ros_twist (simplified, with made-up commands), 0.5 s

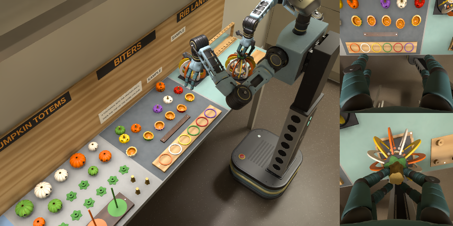R 341 -39 185, 0 0 -100, -18 -98 0, 23, tips 18 -20 130, 19 20 129, -19 16 128, -19 -15 129. L 338 458 339, 0 0 -100, 0 -100 0, 112, tips 19 66 131, 19 -66 131, -19 -66 131, -19 66 131. Base. Camera -385 1499 1514, 44 -50 -75, -76 -64 -2

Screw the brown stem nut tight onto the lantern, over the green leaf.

right_twist: {linear: {x: 0.011, y: 0.019, z: -0.002}, angular: {x: 0.00, y: 0.00, z: -1.22}}
right_gripper: {position: 0.006}
right_thumb: {thumb_x: 0.000, thumb_y: 0.042, thumb_z: -0.020}
right_index: {index_x: 0.000, index_y: -0.059, index_z: -0.036}
right_middle: {middle_x: 0.000, middle_y: -0.061, middle_z: -0.036}
right_ring: {ring_x: 0.000, ring_y: 0.061, ring_z: -0.037}
left_twist: {linear: {x: 0.000, y: 0.000, z: 0.000}, angular: {x: 0.00, y: 0.00, z: 0.00}}
left_gripper: {position: 0.112}
left_thumb: {thumb_x: 0.000, thumb_y: 0.000, thumb_z: 0.000}
left_index: {index_x: 0.000, index_y: 0.000, index_z: 0.000}
left_middle: {middle_x: 0.000, middle_y: 0.000, middle_z: 0.000}
left_ring: {ring_x: 0.000, ring_y: 0.000, ring_z: 0.000}
cmd_vel: {linear: {x: 0.000, y: 0.000}, angular: {z: 0.000}}
